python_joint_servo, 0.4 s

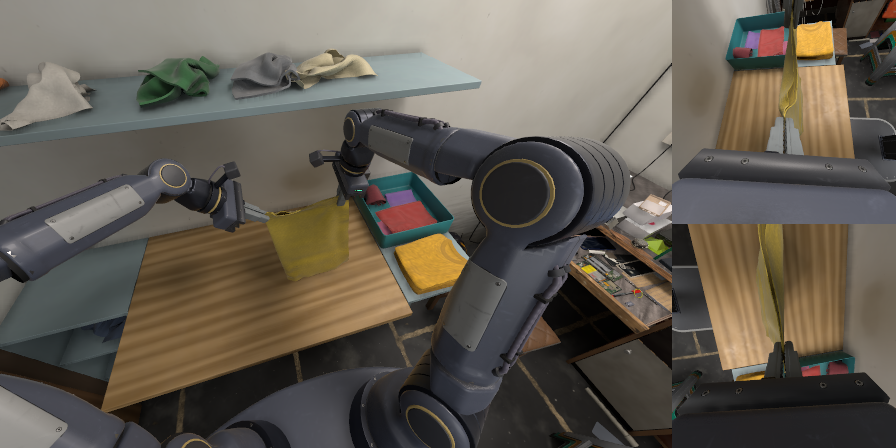R joints -27 21 -21 86 -6 63 96, 517 -169 1137, 22 15 -96, 97 2 22, 3. L joints 22 33 50 91 -12 50 -71, 516 34 1132, 17 -64 -75, -98 -1 -22, 2. Torso joints 557. Base. Camera 50 -22 1570, 65 -19 -73, -28 -96 0
right.servo_j([-0.476, 0.363, -0.370, 1.509, -0.103, 1.097, 1.678])
right.gripper.move(0.003)
left.servo_j([0.385, 0.573, 0.869, 1.582, -0.202, 0.870, -1.237])
left.gripper.move(0.002)
torso.move(0.557)
base.move(0.000, 0.000, 0.000)

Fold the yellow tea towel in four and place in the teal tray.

right.servo_j([-0.475, 0.327, -0.369, 1.377, -0.088, 1.332, 1.667])
right.gripper.move(0.006)
left.servo_j([0.309, 0.524, 0.880, 1.494, -0.158, 1.020, -1.134])
